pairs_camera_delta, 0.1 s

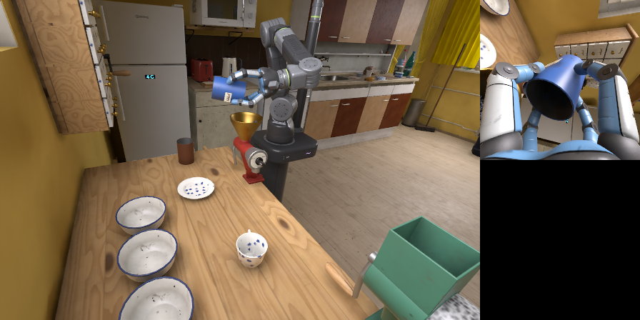R -23 -224 746, -98 21 2, -19 -91 37, 69, tips 0 -43 146, 41 -1 146, 0 41 146, -41 1 146. Camera 532, 5 -87 -49

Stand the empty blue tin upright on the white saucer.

position x=-34 y=+8 z=-15 rotation rx=-3.5 ry=+7.5 rz=-7.8 grip=-15 thumb thumb_x=+0 thumb_y=+16 thumb_z=-4 index index_x=-24 index_y=+1 index_z=-7 middle middle_x=+0 middle_y=-24 middle_z=-7 ring ring_x=+24 ring_y=-1 ring_z=-7
